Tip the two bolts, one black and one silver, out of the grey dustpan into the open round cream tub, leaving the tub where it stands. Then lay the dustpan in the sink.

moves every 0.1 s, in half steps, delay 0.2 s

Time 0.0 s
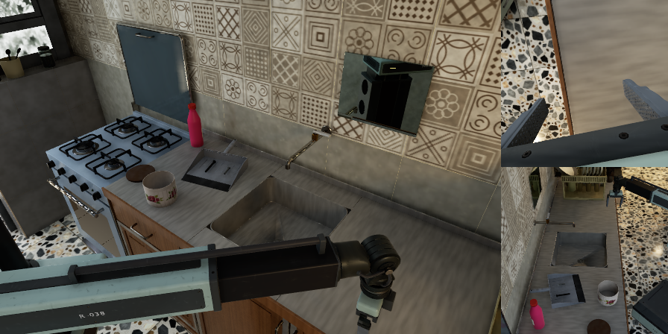C535 R572712376509600502551494586110e541645370

hold
R501498518502504498500
R504498544503510493500
R504496579506516487500
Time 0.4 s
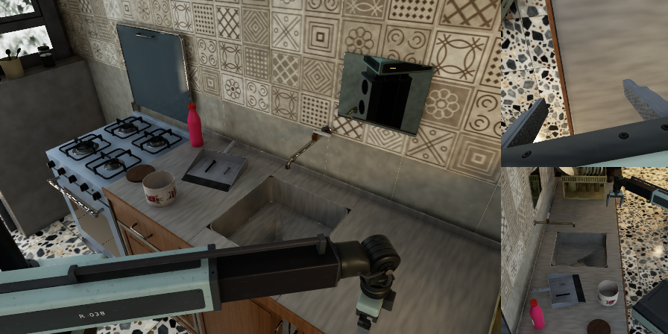C535 R572712377509600502551493586110e541645370

R502492609509522482500
R495490629513526483500
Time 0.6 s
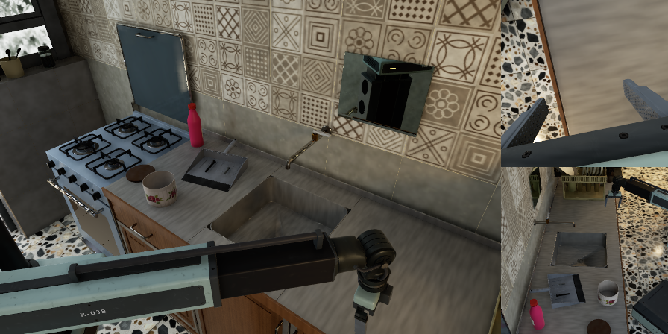C535 R573712383512599503555491583110e540645373

R488490632516526485500
R477490630516526489500
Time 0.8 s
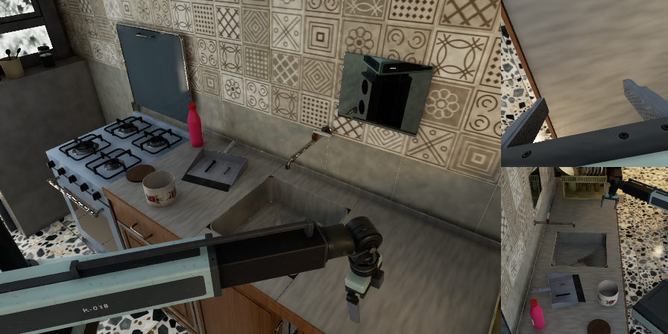C535 R573711396520598505561484577110e537645382

R465490628517526493500
R454492624517526495500
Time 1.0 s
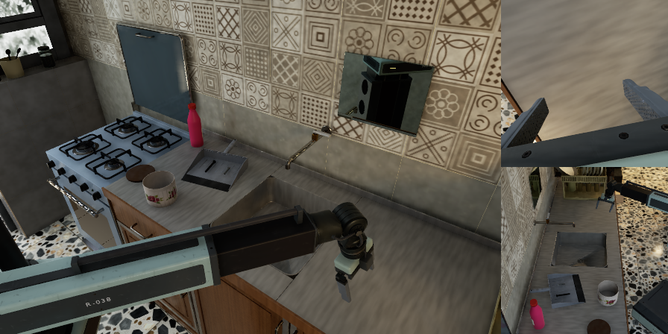C535 R571710410525596508568476570110e532645393

R445494620518526499494
R438496615519524503500
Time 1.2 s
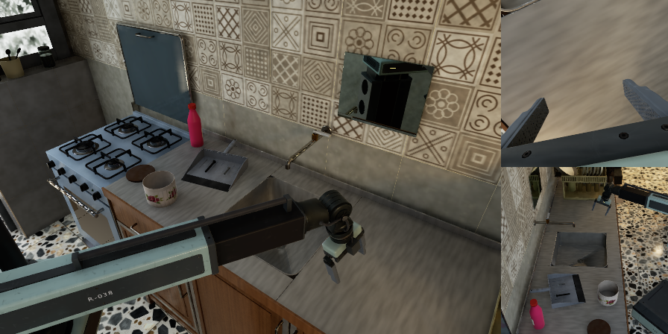C535 R567709424528595511574471561110e527645403

R433496612517524505488
R426498609516526507500
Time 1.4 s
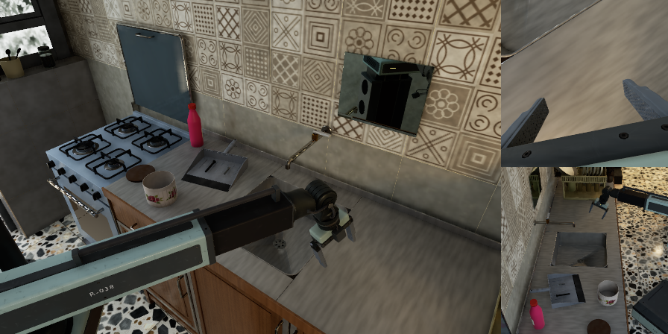C535 R561709437530594515579467552110e520645412

R422500608516526509481
R418500605514524512500
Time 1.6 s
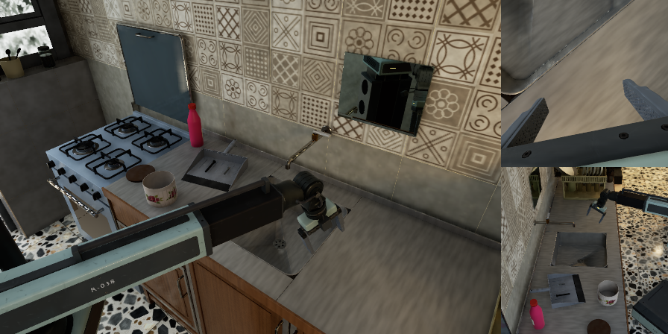C535 R554708449530594517584466542110e514645421

R415500601514524512475
R410500598513526514500
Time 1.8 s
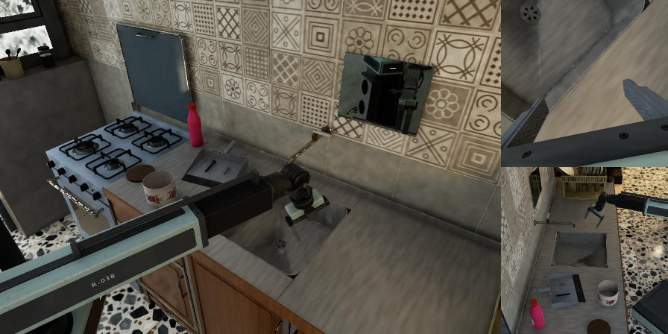C535 R545708460528594520589467531110e507645430

R410502596513526514494
R410502598511526514500
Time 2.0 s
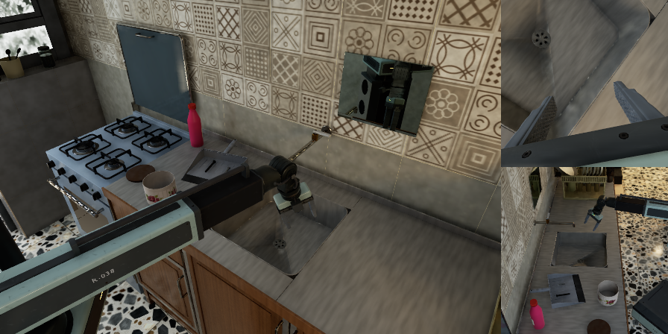C535 R535708471526594521593469521085e501645438

R413502599511526516493
R417502603511524514500
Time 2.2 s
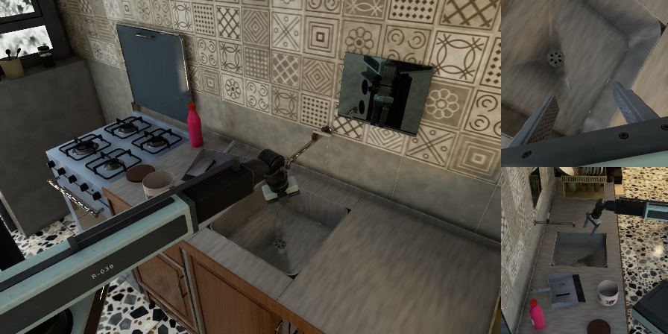C535 R526709482524594523596473510079e494645446

R424502605508524513494
R433500612508522513500
